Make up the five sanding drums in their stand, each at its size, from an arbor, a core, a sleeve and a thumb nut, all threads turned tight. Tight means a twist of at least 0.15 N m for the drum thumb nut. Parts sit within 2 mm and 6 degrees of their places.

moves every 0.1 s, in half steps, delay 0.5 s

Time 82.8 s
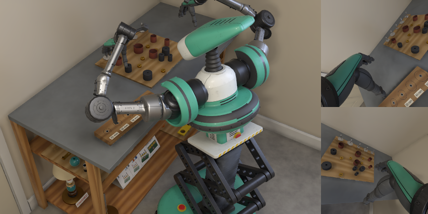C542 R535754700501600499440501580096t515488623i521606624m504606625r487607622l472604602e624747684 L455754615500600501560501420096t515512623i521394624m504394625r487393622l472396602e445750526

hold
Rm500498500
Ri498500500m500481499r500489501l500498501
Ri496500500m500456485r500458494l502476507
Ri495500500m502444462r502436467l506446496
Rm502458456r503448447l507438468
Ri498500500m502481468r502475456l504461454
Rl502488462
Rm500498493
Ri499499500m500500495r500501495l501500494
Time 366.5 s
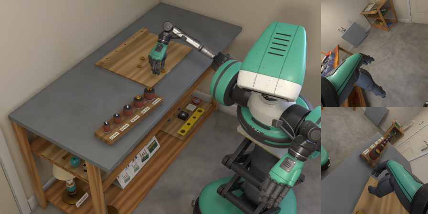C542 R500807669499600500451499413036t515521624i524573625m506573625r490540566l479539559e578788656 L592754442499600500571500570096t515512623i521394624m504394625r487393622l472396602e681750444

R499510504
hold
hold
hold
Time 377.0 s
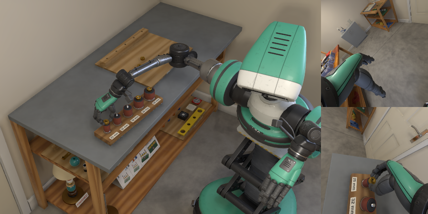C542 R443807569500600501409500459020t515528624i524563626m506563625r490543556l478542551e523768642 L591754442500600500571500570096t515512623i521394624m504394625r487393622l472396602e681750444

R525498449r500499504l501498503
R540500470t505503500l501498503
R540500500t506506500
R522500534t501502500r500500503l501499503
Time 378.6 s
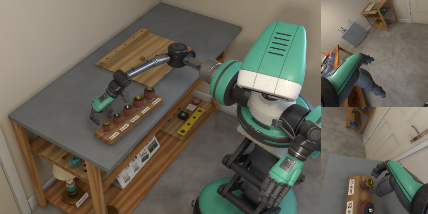C542 R440807568500600501409500459032t510521624i524568625m506568625r490541564l479539559e521766640 L591754442499600500571501570096t515512623i521394624m504394625r487393622l472396602e681749444

R461502533m499494498
R464500498
R476498465m499500500
R502498447m500501500
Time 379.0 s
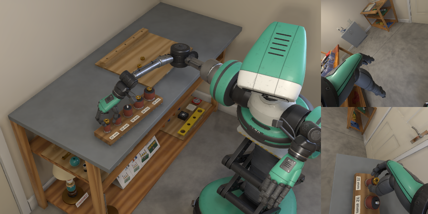C542 R446806569499600501409499458029t516526625i524568625m507572626r490540565l479539559e524768642 L592754442499600500571500570096t515512623i521394624m504394625r487393622l472396602e681750444

R525498449
R540498473t505502500
R539500501t507505499
R521502536t502502500
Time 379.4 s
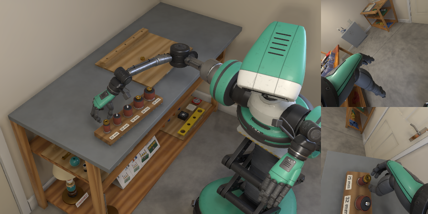C542 R439807572500600501409500459027t515526624i524568625m506568625r490540566l479539559e524768642 L591754442499600500571501570096t515512623i521394624m504394625r487393622l472396602e681750444

R498500553
R476500549t499500500
R462502531m499495499
R464502498
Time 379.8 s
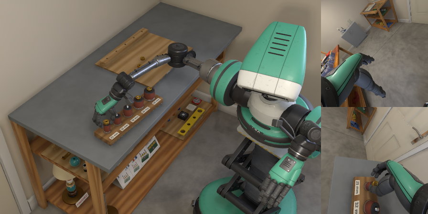C542 R444807565499600501409500459029t514525625i524568625m506569625r490540566l479539559e521766640 L592754442499600500571500570096t515512623i521394624m504394625r487393622l472396602e681750444

R475500466
R503498450
R527498450
R542498471
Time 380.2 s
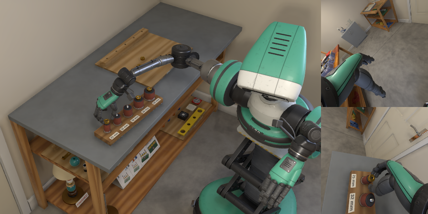C542 R443806573499600501409500459029t516526624i524571626m506569625r490540566l479539559e525770643 L592754442499600500571500570096t515512623i521394624m504394625r487393622l472396602e681750444

R540498500t506505500
R522500534t502501500e528516526
R498500553t501500500e528512523
R475502551t499500500e510506507
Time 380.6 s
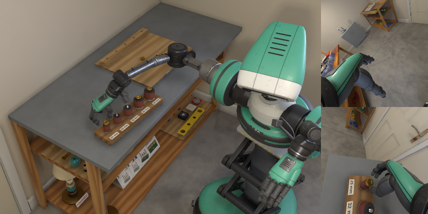C542 R440807568500600501409500459031t510522624i524568625m506568625r490540566l479539559e521766640 L591754442499600500571501570096t515512623i521394624m504394625r487393622l472396602e681750444

R461502533t499500500
R461502499
R476500465
R504498448
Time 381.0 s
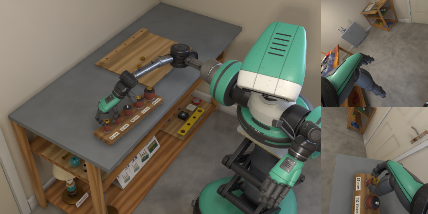C542 R446806568499600501409499458029t516526624i524568625m507572626r490540566l479539559e524769642 L592754442499600500571500570096t515512623i521394624m504394625r487393622l472396602e681750444

R527498450
R542498471
R540498500t506505500
R521500536t502502500
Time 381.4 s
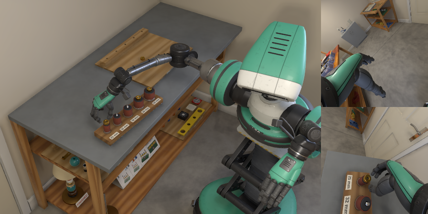C542 R439807572500600501409500459028t515525624i524568625m506568625r490540566l479539559e523768642 L591754442499600500571501570096t515512623i521394624m504394625r487393622l472396602e681750444

R497500555
R473502550t499500500
R461502533m500495499
R464502498
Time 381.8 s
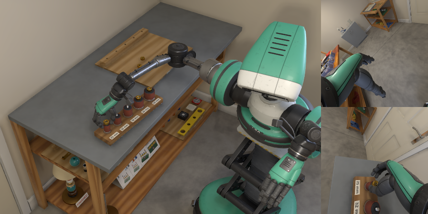C542 R445807565499600501409500459028t514525624i524568625m506568625r490540566l479539559e521766640 L592754442499600500571500570096t515512623i521394624m504394625r487393622l472396602e681750444

R476498465
R504498448
R527498450
R542498471t505502500
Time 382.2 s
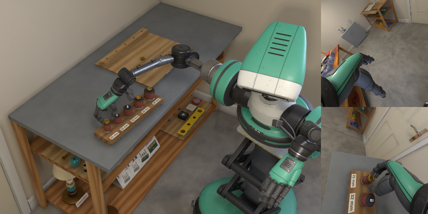C542 R443807573499600501409500459029t515526624i524570626m506569625r490540566l479539559e525770643 L592754442499600500571500570096t515512623i521394624m504394625r487393622l472396602e681750444

R540500500t507505500
R521502536t502502500e528516526
R498500553t500501500e526514522
R473502550t499500500m499499500
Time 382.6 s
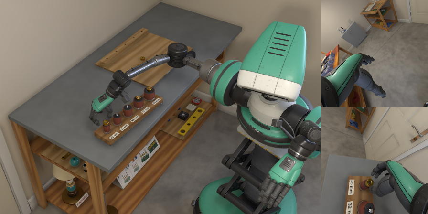C542 R440807568500600501409500459031t509522625i524568625m506568625r490540566l479539559e521766640 L591754442499600500571501570096t515512623i521394624m504394625r487393622l472396602e681750444

R461502533m499495499
R463500500
R478498466
R502498447
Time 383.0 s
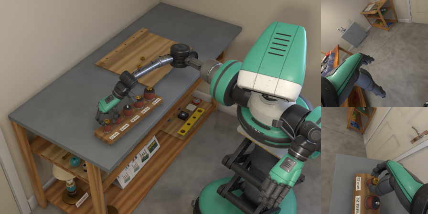C542 R446807569499600501409499458029t516526625i524568625m507572626r490540566l479539559e524769642 L592754442499600500571500570096t515512623i521394624m504394625r487393622l472396602e681750444

R525498449
R542498471
R540500500t506506499
R521502536t502502500
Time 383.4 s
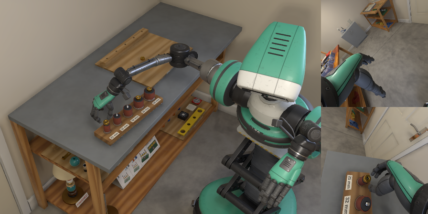C542 R439807572500600501409500459027t515526625i524568625m506568625r490540566l479539559e523768642 L591754442499600500571501570096t515512623i521394624m504394625r487393622l472396602e681750443

R498500553
R475500551t500499500
R461502533
R461502499
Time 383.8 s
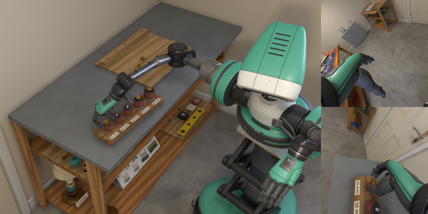C542 R444807565499600501409500459028t514525625i524568625m506568625r490540566l479539559e521766640 L592754442499600500571500570096t515512623i521394624m504394625r487393622l472396602e681750443

R476498465
R504498448
R524498448
R525498464
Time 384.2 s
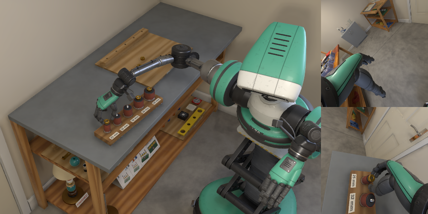C542 R443807573499600501409500459029t516526625i524570626m506569626r490540566l479539559e525770643 L592754442499600500571500570096t515512623i521394624m504394625r487393622l472396602e681750443

Rt505506500
hold
Rt500501500
hold
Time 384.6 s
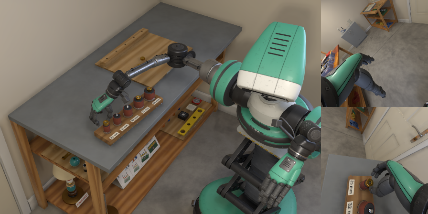C542 R440807568500600501409500459032t510521624i524568625m506568625r490540566l479539559e521766640 L591754442499600500571501570096t515512623i521394624m504394625r487393622l472396602e681750443

hold
R517500508
R531500518
R521500538
